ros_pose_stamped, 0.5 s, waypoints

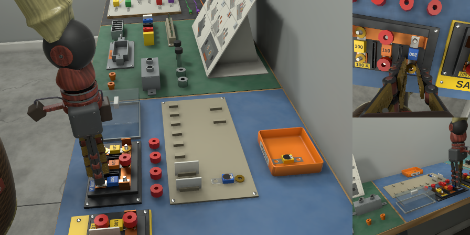R 432 26 55, 0 0 -100, 41 -91 0, 18. Camera 696 -511 583, -15 81 -57, 99 15 -4
pose: {position: {x: 0.4320, y: 0.0265, z: 0.0555}, orientation: {x: -0.977, y: -0.211, z: -0.002, w: 0.001}}
gripper: {position: 0.0177}

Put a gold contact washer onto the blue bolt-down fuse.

pose: {position: {x: 0.4318, y: 0.0262, z: 0.0480}, orientation: {x: -0.977, y: -0.211, z: -0.002, w: 0.000}}
gripper: {position: 0.0153}
